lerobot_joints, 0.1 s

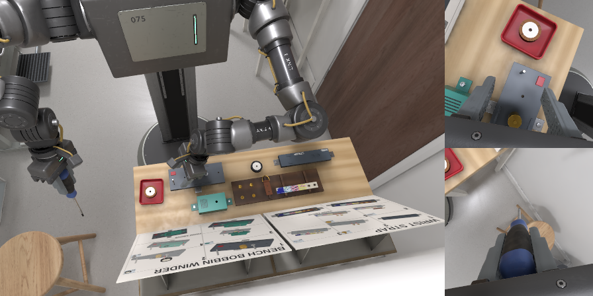R joints 129 45 -139 143 -61 -18 -66, 421 -337 242, 34 -7 -94, 84 -43 33, 29. L joints 69 13 -88 111 -68 -25 -86, 402 -35 94, 5 -42 -91, -99 -11 0, 62. Torso joints 771. Base. Camera 753 -26 1002, -41 15 -90, 24 97 5
{"right_j1.pos": 129.1, "right_j2.pos": 45.1, "right_j3.pos": -138.5, "right_j4.pos": 143.5, "right_j5.pos": -61.4, "right_j6.pos": -17.9, "right_j7.pos": -66.1, "right_grip.pos": 26, "left_j1.pos": 68.6, "left_j2.pos": 13.1, "left_j3.pos": -88.1, "left_j4.pos": 111.3, "left_j5.pos": -68.4, "left_j6.pos": -24.9, "left_j7.pos": -85.6, "left_grip.pos": 56, "t1.pos": 771.3, "forward.pos": 0.0, "left.pos": 0.0, "turn_left.pos": 0.0}

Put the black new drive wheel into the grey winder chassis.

{"right_j1.pos": 129.1, "right_j2.pos": 44.9, "right_j3.pos": -138.5, "right_j4.pos": 143.6, "right_j5.pos": -61.5, "right_j6.pos": -18.0, "right_j7.pos": -65.8, "right_grip.pos": 1, "left_j1.pos": 67.2, "left_j2.pos": 23.7, "left_j3.pos": -87.9, "left_j4.pos": 122.0, "left_j5.pos": -69.1, "left_j6.pos": -29.8, "left_j7.pos": -76.9, "left_grip.pos": 56, "t1.pos": 771.4, "forward.pos": 0.0, "left.pos": 0.0, "turn_left.pos": 0.0}
